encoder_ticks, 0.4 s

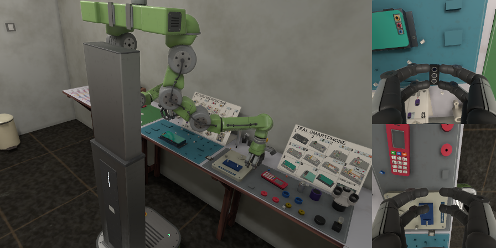R joints 47 -13 54 54 141 117 -86, 359 -493 103, 1 1 -100, -100 0 -1, 18, tips 19 -17 131, 18 17 131, -18 17 130, -18 -17 131. L joints 3 -4 23 82 136 126 36, 460 218 86, 0 0 -100, 12 99 0, 15, tips 18 16 130, 18 -15 130, -18 -15 131, -18 16 130. Torso joints 848. Base. Camera -643 -811 807, 71 55 -45, 64 -76 7
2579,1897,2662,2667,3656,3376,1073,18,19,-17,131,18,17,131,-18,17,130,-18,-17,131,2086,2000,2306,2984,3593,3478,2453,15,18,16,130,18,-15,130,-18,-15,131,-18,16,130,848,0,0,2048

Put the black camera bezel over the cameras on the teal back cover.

2575,1899,2660,2665,3655,3375,1078,18,19,-17,131,18,17,131,-18,17,130,-18,-18,131,2087,2006,2304,2977,3595,3475,2453,0,18,14,128,18,-11,128,-18,-11,128,-18,11,128,848,-78,-55,2048
